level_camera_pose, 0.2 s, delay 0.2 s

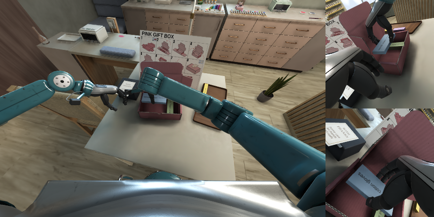R -45 427 362, 0 100 0, 6 0 100, 51, tips 15 14 124, 21 80 126, 4 80 125. L -208 428 308, 26 95 -18, -75 9 -65, 36, tips 15 -21 124, 21 -72 126, 4 -73 125. Base. Head 0 56. Camera 1322, 0 83 56, 100 0 0
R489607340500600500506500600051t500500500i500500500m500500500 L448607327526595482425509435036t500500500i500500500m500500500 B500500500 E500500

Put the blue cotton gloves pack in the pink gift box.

R488612341500600500506500600036t500511499i500493499m500496499 L448607327526595482425508435037
